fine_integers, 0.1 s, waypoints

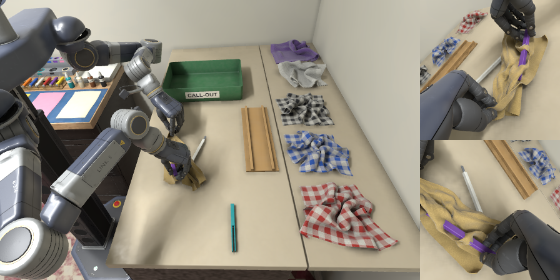R 436 -146 39, -17 -7 -98, 91 38 -18, 5, tips 15 36 125, 21 57 126, 3 56 126, -13 48 121, -27 50 109. L 400 35 34, 2 -12 -99, -86 50 -7, 0, tips 14 -44 123, 22 -52 126, 2 -49 127, -12 -47 121, -28 -49 109. Base. Camera 602 -637 641, -7 71 -70, 100 4 -7
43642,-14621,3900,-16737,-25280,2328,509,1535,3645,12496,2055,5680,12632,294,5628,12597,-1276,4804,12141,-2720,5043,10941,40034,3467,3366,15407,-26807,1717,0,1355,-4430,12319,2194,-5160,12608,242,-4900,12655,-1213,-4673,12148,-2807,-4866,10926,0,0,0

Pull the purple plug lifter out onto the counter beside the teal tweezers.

43707,-15338,4098,-17644,-24885,1844,0,1804,6448,11335,2011,4039,11997,407,4677,12136,-1276,4935,12143,-2793,5185,10942,40044,3438,3322,15408,-26806,1716,0,2026,-7848,10273,1861,-2759,11386,558,-3534,11876,-1211,-4752,12172,-2790,-4935,10925,3,21,-3
